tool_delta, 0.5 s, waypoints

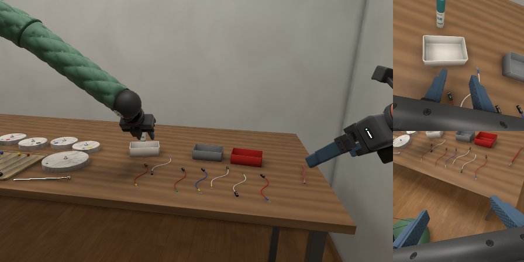R 261 182 473, -35 67 65, 88 0 48, 110. L -181 321 977, 13 71 69, 99 -6 -13, 41. Camera 432, 1 29 96, 100 -3 0

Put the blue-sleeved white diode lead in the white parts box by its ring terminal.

R501499500500500500500 L482589547526503485487
